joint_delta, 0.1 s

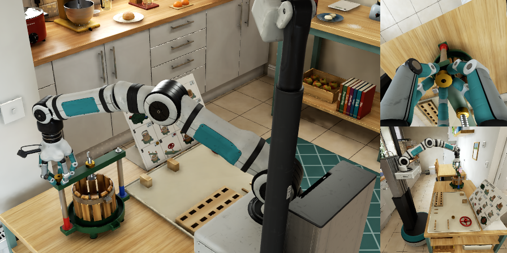R joints -23 55 55 0 70 100, 713 275 264, 0 0 -100, 23 -97 0, 33, tips 0 -26 147, 23 -8 146, 14 19 146, -15 19 147, -25 -9 147. Torso joints 864. Base. Camera -503 912 1251, 60 -61 -52, -72 -70 0

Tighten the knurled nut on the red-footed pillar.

R500500498499502236501t500499500i501500501m501501501r500501500l500500500 B500500500
